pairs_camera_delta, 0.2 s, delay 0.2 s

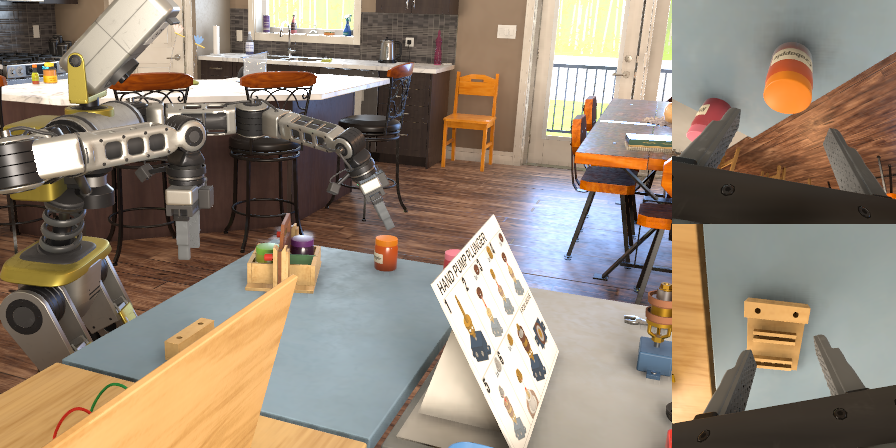R -268 42 1365, -2 96 28, 7 -28 96, 58. L 121 -13 1830, 43 85 31, -12 -28 95, 83. Base. Camera 629, 2 -96 -28

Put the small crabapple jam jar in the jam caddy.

R: position x=+0 y=+0 z=+0 | L: position x=+1 y=+7 z=+2 rotation rx=+0.0 ry=+0.1 rz=-0.2 | base forward=+0 left=+0 turn_left=+0.0
